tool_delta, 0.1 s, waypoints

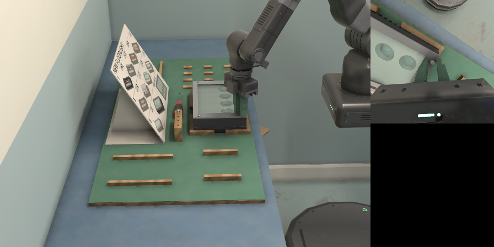R 151 844 1587, 0 100 0, 58 0 -82, 19. Base. Camera 932, -1 49 87, 100 3 0

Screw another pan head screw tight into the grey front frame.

R502501500500500445495 B500500500
